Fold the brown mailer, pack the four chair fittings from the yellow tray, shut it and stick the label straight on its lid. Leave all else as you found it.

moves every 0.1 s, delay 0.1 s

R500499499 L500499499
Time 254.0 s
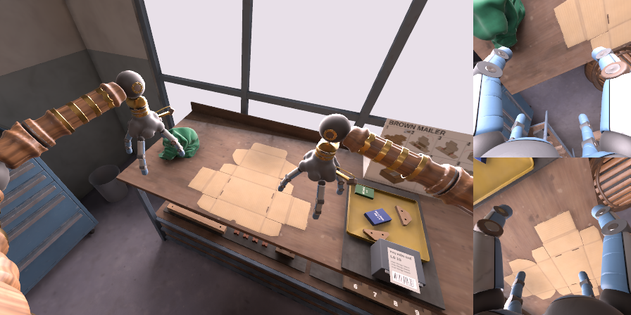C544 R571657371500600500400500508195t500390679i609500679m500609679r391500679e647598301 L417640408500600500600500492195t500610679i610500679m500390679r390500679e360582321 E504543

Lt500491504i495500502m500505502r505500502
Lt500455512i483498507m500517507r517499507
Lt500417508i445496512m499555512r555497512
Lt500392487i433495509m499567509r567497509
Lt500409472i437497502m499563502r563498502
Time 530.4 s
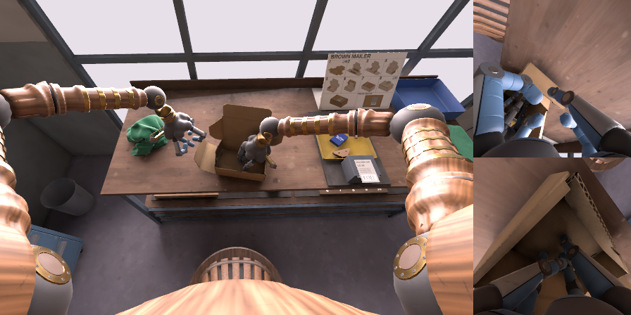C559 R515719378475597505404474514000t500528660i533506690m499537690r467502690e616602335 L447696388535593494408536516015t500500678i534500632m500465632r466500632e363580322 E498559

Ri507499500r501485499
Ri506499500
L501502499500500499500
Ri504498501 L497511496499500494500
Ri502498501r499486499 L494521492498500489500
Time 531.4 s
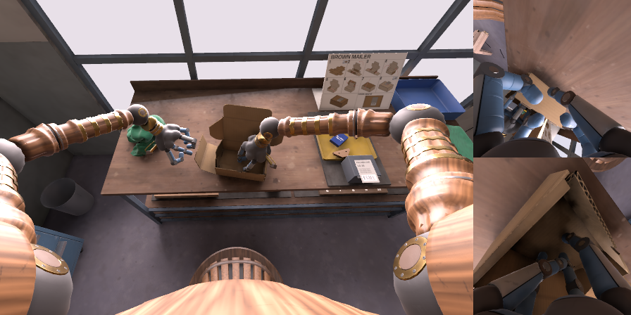C559 R515720378475597505404475514000t500528660i536505689m499537690r467502690e616603335 L444712383562578489423563514015t500500678i534500632m500465632r466500632e361610307 E498559

Ri500498501 L510531495498500492500e519534496
Ri500498501r502487499 L517522497499499496500e516522500
Ri499498501 L522511497e511510503
Rr502488499 L524504496e507503505
Ri502498500 L524500495e505501505
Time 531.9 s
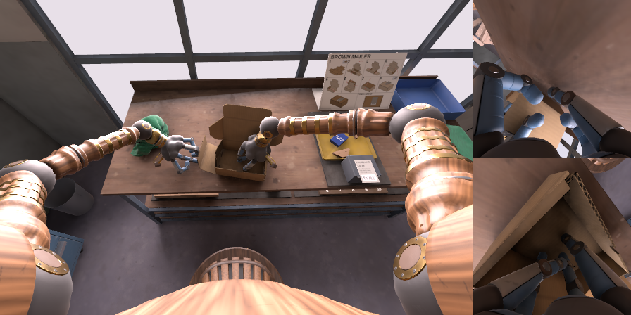C559 R515720378475597504404474514000t500528660i534506690m499537690r468502690e616603335 L452723380570570488431571512015t500500678i534500632m500465632r466500632e368621306 E498559

Ri500498500 L521494496e502498505
Ri498498500 L518487497m501500500e499494505
Ri501498500 L515482497e496491504
Ri500497500r502489499 L514481497e496490505
Ri503497500 L516482497e498491506
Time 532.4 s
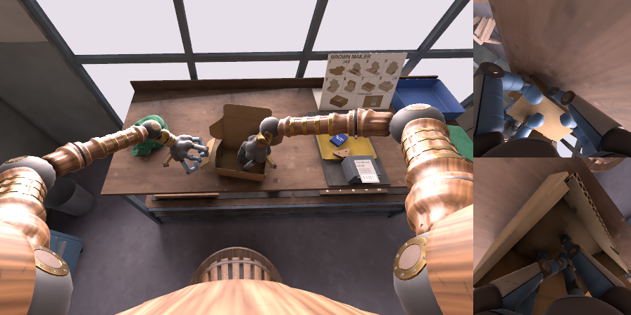C559 R515719378475597505404474514000t500528660i533506690m499537690r467503690e616602335 L462717379569571489430570512017t500502680i534500632m500466632r466500632e366617308 E498559

Ri503497500r503489499 L520483497e501493507
Ri502497500 L523486496t500495498e503495507
Ri499497499r504490499 L524490496500501500500e505495509
Ri498497499 L519499497501500506500t500493497e507487517
L515508497502500512500m499500501e509475526
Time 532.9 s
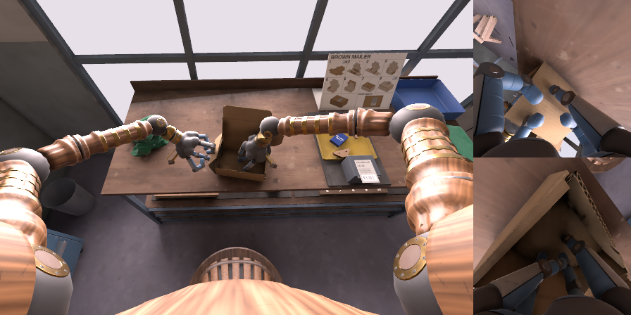C559 R516719378475597505404475514000t500528660i535505690m499537690r467502690e616602335 L471710377568572488429569512019t500505681i534500632m501466631r466500632e367611313 E498559

Ri500497500 L511511498503500516500t500495497e513469532
Ri501497501 L508511499503500516500t500497498e517469533
Rr504490499 L506511499502500512500t500497498
Ri499497500r504490499 L504511500501500508500t500500499
Ri496496499 L504512499501501505500t500501500
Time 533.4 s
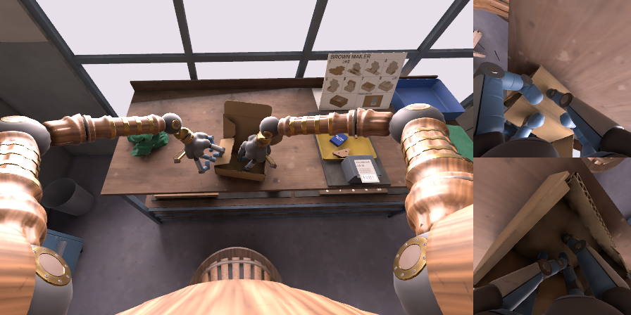C559 R515719378475597504404474514000t500528660i535506690m499537690r467503690e616602335 L474715377549587492415550515009t500495676i534500632m500466632r466500632e373598326 E498559

Ri495496499r504491499 L504512499501501504500t500504502
L503510498500500504500
Ri496496500r505491499 Lt500503502m500501502
Ri494496499 Lt500503502
Rr506491499 L502509499t500503502m501501503
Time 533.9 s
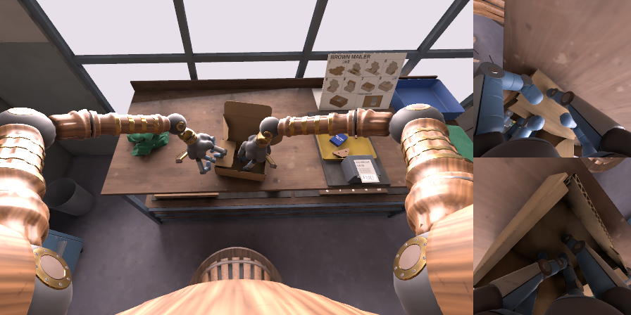C559 R515719378475597505404474514000t500528660i534506690m499537690r467503690e616603336 L474717377546589493413546515013t500497677i534500632m499465627r466500632e374597328 E498559

Ri494496499 L502508499t500504502m501502504
Rr504491499 Lt500503502m501502506
R501517497i493495499r507491498 Lm501502507
R501505494498507500500r508491498 Lm501501508
R502491490496514501500i495495499r507491498 Lm501501509
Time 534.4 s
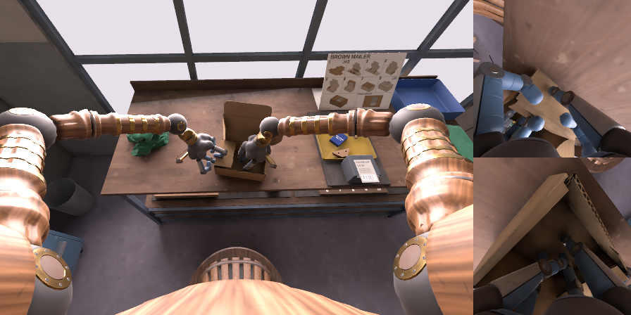C559 R515719378475597505405474515000t500528660i532506690m499537690r467504690e617603335 L474717377546589493413546515016t500502680i534500632m500466625r466500632e375597328 E498559

R501477488495516502500i498498499 Lm500500510
R500467490495516504500i503503500r498503500e515493492 Lt500499499m499500511
R499468491495517504500i504504501r494508501e515493492 Lt500498499m499500512
R498472493495516504500i504503501r494508501e512498492 Lm499499512
R496474494495516505500e511501491 Lt500497499m499499512
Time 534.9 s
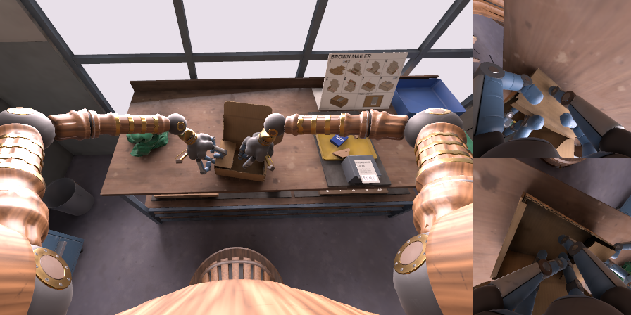C559 R515706372471595505416472546000t500528660i531505690m499537690r471501689e625601328 L474717376546589493413547515016t500502680i534500632m500467627r466500632e374597327 E498559

R496475495495516505500e510501491 Lt500497498m499498513
R494477495495515505500e508504491 Lm499498514
R492480495495515506500e506506492 Lt500498499m499497514
R485485497495515506500 Lt500498499m499497515
R478491499495515506500 Lt500498499m499496515
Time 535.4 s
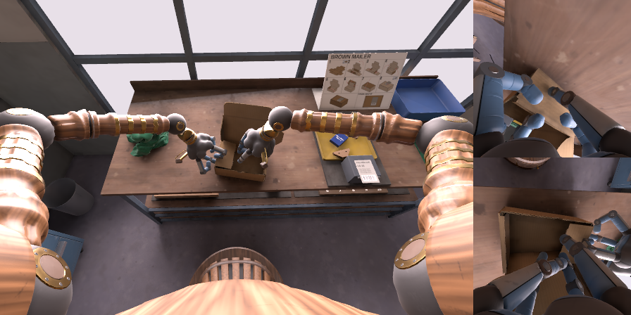C559 R511693370463593507437469571000t500528660i531505690m499537690r468503689e630604324 L474716377546588493413547515015t500501679i534500632m500466630r466500632e374597327 E498559

R471500502496511505500
R467507504498506503500
R477512503e480511509
R493516500
R502517499
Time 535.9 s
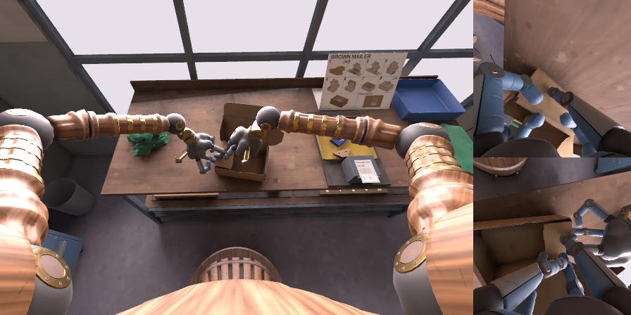C559 R498695371459591508449470581000t500528660i532505690m499537690r468503689e621612326 L474716377547588493413548516014t500499678i534500632m500466632r466500632e374597326 E498559

R504516499 Lm498496513
R504516499 Lt500501500
R503517499
R503517500
R503516500e497505499
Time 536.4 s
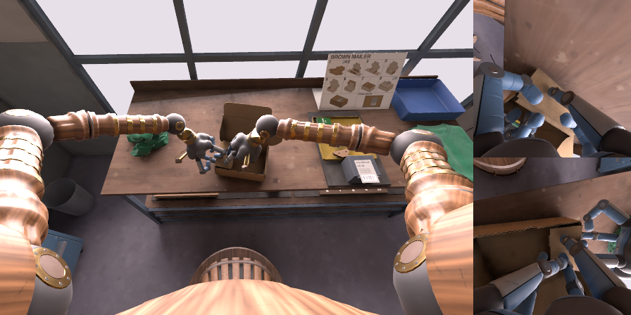C559 R499705371458591508449470581000t500528660i532505690m499537690r468503689e620617324 L474716377547588493413548516015t500500678i534500632m500466632r466500632e374598326 E498559

R502511499m500497500 Lm498496513
hold
Rm500495499 Lt500499500
Rt500501499m500492498
hold
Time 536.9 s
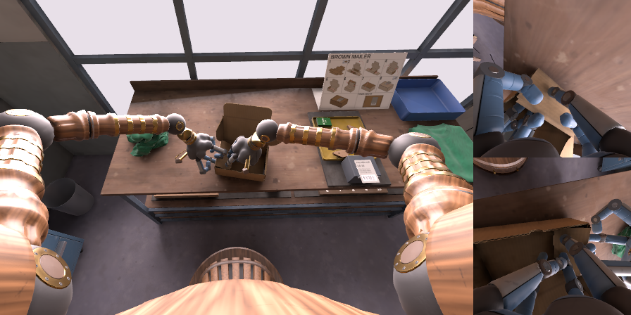C559 R499708371458591508449470581000t500528660i532505690m499537691r468503689e620617324 L474716377547588493413547516015t500500678i534500632m500465633r466500632e374597326 E498559

R500502500m501491498
R499504500t500501499
R499505499 Lt500501500
R499506499t500500499m500492498
R498506500t500500499 Lm498497512
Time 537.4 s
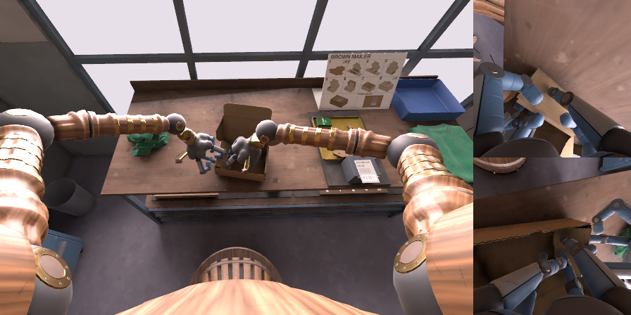C559 R499710371458591508449470581000t500527660i531505690m499535690r468503689e619618323 L474716376547588493413547516016t500500678i534500632m500465633r466500632e374597326 E498559

R498505501i501500500m500495498 Lt500500501
R498505501m500499499 Lt500499500m499498511
R498505500m500500499 Lt500499500
R497504500m500503500 Lm499499510
R496504500m501500500 Lt500501500m499499509
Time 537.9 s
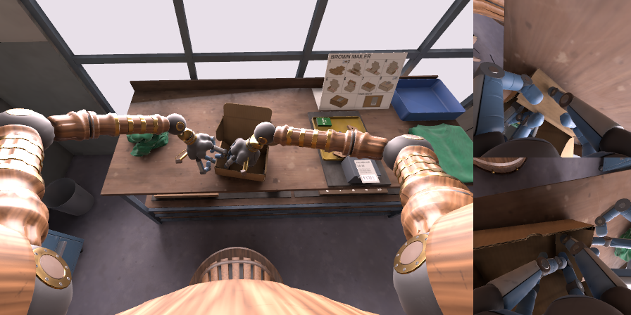C559 R498713371458591508449470581000t500527660i532505689m499534689r468503689e617620324 L474717376547588493413547516017t500500679i534500632m500464634r466500632e374597327 E498559

R496504500t500501499m500505501 Lt500502501m499500509
R496503500t500501500m500505501 Lt500501500m499500508
R496503500t500501499m500504501
R497504500t500502498m500497500 Lt500499499m499500507
R496503501t500501499 Lt500498499m499501507
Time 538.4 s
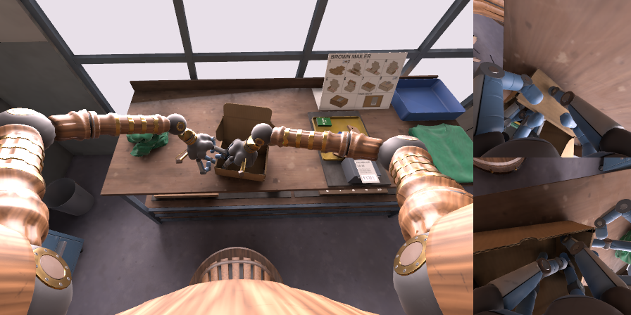C559 R495715371458591508449470581000t500529659i532505689m499539690r468503689e615622324 L474717376546588492413547515018t500502679i534500632m500464634r466500632e374597327 E498559

R496502500m500497500 Lm499501506
R496502500t500498503m500498500
R496502500 Lt500498499m499502505
Rt500500501m500497500
Rt500501499m501496500
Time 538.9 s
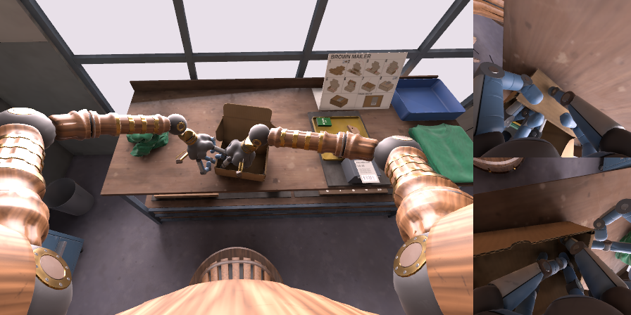C559 R493716372458591508449470581000t500528661i531504689m499537690r468503689e613622325 L474717376546589493413546516017t500501679i534500632m500464634r466500632e374597327 E498559

Rt500503498i501501500m501495499 Lm499502504
Rm501494499 Lt500498499
R498501500m501495499 Lm499502504
R495501500t500499500m501493498
R491501500t500501498m501494498 Lt500498499m499503504
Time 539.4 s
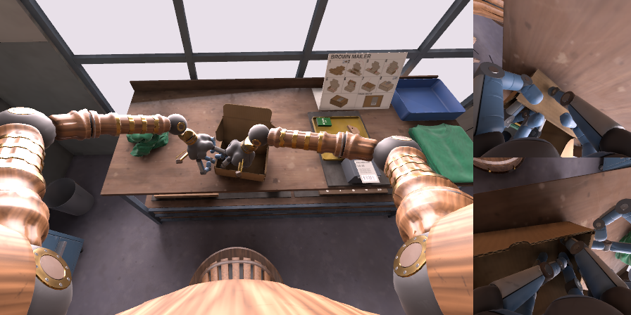C559 R492716372458591508450470581000t500527661i531504689m498535691r468503689e612623325 L474717376545589493413546516016t500501679i534500632m500465633r466500632e374597327 E498559

R489502501m502494498e488500508 Lm499503503
R488503501t500499500i503505501
R486504500t500500499m505497499 Lt500497498
R485505500i507507502m506499500
R483505500i510508503m507501500
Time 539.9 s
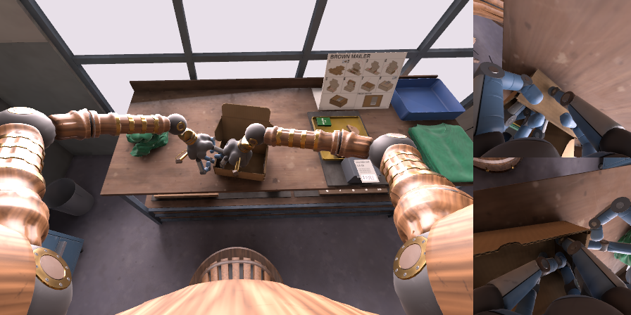C559 R489716373459591508450470581000t500525662i523498687m494528688r468503689e608623328 L473717377545589493412546516016t500501679i534500632m500466632r466500632e374597327 E498559

R484504500i511509503m508502501 Lt500496498
Ri517510504m509503501 Lt500495498
Rt500501499i518511504m509503501 Lm500500505
Ri520512504m510503501 Lt500494497
Ri522513504m511503501 Lt500495497
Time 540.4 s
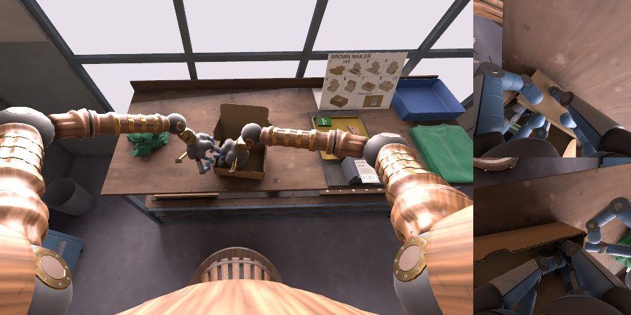C559 R487717374459591508450470581000t500525661i521501687m496529688r468503689e607623328 L473717377545589493412546516015t500501680i534500632m499466631r466500632e374597327 E498559

Ri526514504m511504500
Rt500500499i525514503 Lt500494497
Ri526515503m511505501 Lm500500506
R491500501i527516503m511508502 Lt500494496
R490499503t500501499i528516503m511508502 L505507497t500495497
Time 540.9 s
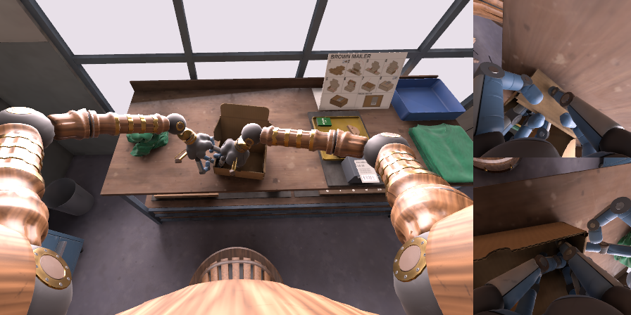C559 R487717374459591508449470581000t500525661i522502688m498530687r468503689e606623328 L473717377545589493412546515016t500501680i534500632m500466631r466500632e374597327 E498559

Ri528516502m510507501 Lm501500506
R492498501500500502500i528516502m509507501r500500501 Lt500493496
R492498500i529517502
Ri529517501r498500501 Lm501498506
Ri530518501m508505502 L506508496m501498507
